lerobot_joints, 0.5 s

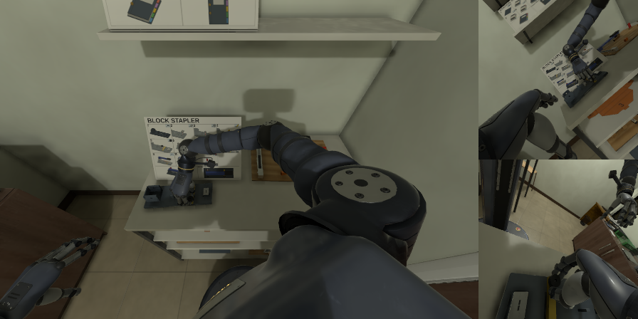R joints 64 31 -88 75 110 -67 -87, 486 -95 845, -1 0 -100, -49 87 0, 19, tips 15 28 125, 24 63 126, 6 61 126, -10 40 66, -21 39 59. L joints 107 81 -145 124 -129 -5 -163, 424 225 957, 28 -32 -91, -58 69 -42, 96, tips 15 12 123, 21 -106 124, 4 -106 125, -13 -107 122, -28 -104 102. Torso joints 760. Base. Head -41 49. Camera 109 -50 1467, 49 -42 -76, -65 -76 0
{"right_j1.pos": 64.2, "right_j2.pos": 31.3, "right_j3.pos": -87.9, "right_j4.pos": 75.3, "right_j5.pos": 110.1, "right_j6.pos": -67.0, "right_j7.pos": -86.6, "right_grip.pos": 20, "right_thumb_x.pos": 14.6, "right_thumb_y.pos": 28.0, "right_thumb_z.pos": 124.7, "right_index_x.pos": 24.0, "right_index_y.pos": 63.3, "right_index_z.pos": 126.0, "right_middle_x.pos": 6.3, "right_middle_y.pos": 61.4, "right_middle_z.pos": 125.7, "right_ring_x.pos": -9.7, "right_ring_y.pos": 40.3, "right_ring_z.pos": 66.0, "right_little_x.pos": -21.3, "right_little_y.pos": 39.2, "right_little_z.pos": 59.4, "left_j1.pos": 107.1, "left_j2.pos": 80.8, "left_j3.pos": -145.3, "left_j4.pos": 123.9, "left_j5.pos": -129.1, "left_j6.pos": -5.1, "left_j7.pos": -163.4, "left_grip.pos": 100, "left_thumb_x.pos": 15.1, "left_thumb_y.pos": 12.0, "left_thumb_z.pos": 123.1, "left_index_x.pos": 21.1, "left_index_y.pos": -105.7, "left_index_z.pos": 124.2, "left_middle_x.pos": 4.0, "left_middle_y.pos": -106.2, "left_middle_z.pos": 125.3, "left_ring_x.pos": -12.5, "left_ring_y.pos": -106.9, "left_ring_z.pos": 121.5, "left_little_x.pos": -28.1, "left_little_y.pos": -104.4, "left_little_z.pos": 102.2, "t1.pos": 759.6, "forward.pos": 0.0, "left.pos": 0.0, "turn_left.pos": 0.0, "pan.pos": -40.5, "tilt.pos": 49.4}

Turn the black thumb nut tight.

{"right_j1.pos": 64.1, "right_j2.pos": 31.3, "right_j3.pos": -87.9, "right_j4.pos": 75.3, "right_j5.pos": 110.1, "right_j6.pos": -67.0, "right_j7.pos": -86.6, "right_grip.pos": 1, "right_thumb_x.pos": 17.6, "right_thumb_y.pos": 51.0, "right_thumb_z.pos": 117.5, "right_index_x.pos": 21.9, "right_index_y.pos": 51.4, "right_index_z.pos": 122.2, "right_middle_x.pos": 5.3, "right_middle_y.pos": 51.2, "right_middle_z.pos": 121.7, "right_ring_x.pos": -9.8, "right_ring_y.pos": 40.3, "right_ring_z.pos": 63.0, "right_little_x.pos": -20.3, "right_little_y.pos": 39.2, "right_little_z.pos": 56.2, "left_j1.pos": 107.2, "left_j2.pos": 80.8, "left_j3.pos": -145.4, "left_j4.pos": 123.9, "left_j5.pos": -129.2, "left_j6.pos": -5.2, "left_j7.pos": -163.4, "left_grip.pos": 100, "left_thumb_x.pos": 15.0, "left_thumb_y.pos": 12.0, "left_thumb_z.pos": 123.1, "left_index_x.pos": 21.1, "left_index_y.pos": -105.7, "left_index_z.pos": 124.2, "left_middle_x.pos": 4.0, "left_middle_y.pos": -106.2, "left_middle_z.pos": 125.3, "left_ring_x.pos": -12.6, "left_ring_y.pos": -106.9, "left_ring_z.pos": 121.5, "left_little_x.pos": -28.2, "left_little_y.pos": -104.4, "left_little_z.pos": 102.2, "t1.pos": 759.5, "forward.pos": 0.0, "left.pos": 0.0, "turn_left.pos": 0.0, "pan.pos": -40.5, "tilt.pos": 49.4}
